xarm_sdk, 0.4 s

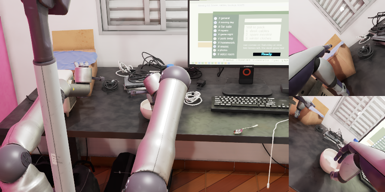R 732 32 850, 26 8 -96, 91 31 27, 38, tips 16 25 137, 25 79 138, 5 79 138, -14 79 134. L 856 445 853, 37 34 -86, -76 -42 -50, 106, tips 17 12 136, 34 -160 104, 6 -158 122, -22 -160 106. Camera -775 -554 1675, 83 35 -43, 36 -93 -5
right.set_servo_cartesian([732.3, 32.2, 849.8, 164.4, 0.3, 108.5])
right.set_gripper_position(303)
right.move_thumb(16.4, 24.6, 136.9)
right.move_index(24.9, 78.5, 137.7)
right.move_middle(5.5, 78.9, 137.7)
right.move_ring(-14.3, 79.1, 134.1)
left.set_servo_cartesian([856.0, 444.6, 853.2, -149.9, 5.9, -57.5])
left.set_gripper_position(850)
left.move_thumb(16.7, 12.4, 135.6)
left.move_index(33.7, -160.2, 103.8)
left.move_middle(5.5, -157.6, 122.2)
left.move_ring(-22.3, -160.5, 105.8)

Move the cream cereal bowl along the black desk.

right.set_servo_cartesian([736.0, 33.8, 837.5, 164.3, 0.3, 108.5])
right.set_gripper_position(304)
right.move_thumb(16.6, 24.2, 136.9)
right.move_index(24.9, 79.0, 138.2)
right.move_middle(5.5, 79.0, 137.5)
right.move_ring(-14.6, 79.0, 134.1)
left.set_servo_cartesian([856.9, 442.9, 848.3, -149.8, 5.9, -57.4])
left.move_thumb(16.5, 12.1, 135.8)
left.move_index(33.5, -160.0, 103.4)
left.move_middle(5.5, -157.2, 122.9)
left.move_ring(-22.2, -160.5, 105.9)
